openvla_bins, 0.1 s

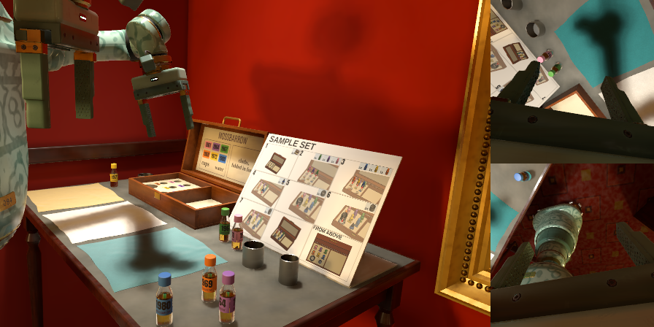R -211 -59 463, -5 98 19, 1 19 -98, 110. L -166 -79 875, 20 97 13, -96 16 24, 82. Base. Camera 1200, 5 -98 -19

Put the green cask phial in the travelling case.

128 128 128 128 128 128 255 128 129 132 124 115 124 178 128 128 128
